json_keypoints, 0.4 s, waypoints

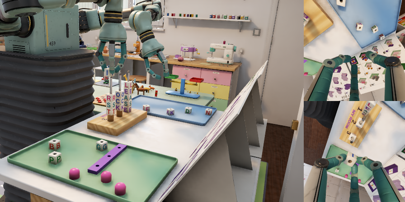R 467 -160 237, 0 0 -100, 100 -3 0, 22, tips 0 -30 148, 10 7 148, -11 7 148. L 554 82 191, 49 -4 -87, 5 100 -2, 34, tips 0 40 147, 15 -9 147, -15 -9 147. Base. Camera 960 -946 395, -38 88 -28, 91 41 5
{"right": {"points": [466.3, -159.7, 357.3, 446.0, -159.5, 237.3, 487.5, -160.9, 237.4], "thumb": [0.0, -30.5, 147.6], "index": [10.3, 7.0, 147.8], "middle": [-11.4, 6.9, 148.2]}, "left": {"points": [494.9, 86.9, 295.3, 555.4, 109.1, 190.5, 552.9, 55.3, 191.6], "thumb": [0.0, 40.0, 146.8], "index": [14.9, -9.1, 146.7], "middle": [-14.9, -8.9, 146.8]}, "base": [0.0, 0.0, 0.000]}

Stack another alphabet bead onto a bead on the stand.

{"right": {"points": [450.6, -123.2, 366.2, 437.0, -122.7, 246.3, 463.7, -123.3, 246.2], "thumb": [0.0, -20.8, 144.9], "index": [7.0, 0.4, 145.2], "middle": [-10.1, 1.5, 146.7]}, "left": {"points": [603.4, 184.7, 211.0, 664.2, 208.7, 106.8, 661.7, 154.6, 106.9], "thumb": [0.0, 40.9, 146.8], "index": [15.3, -9.3, 147.5], "middle": [-15.4, -9.0, 146.8]}}
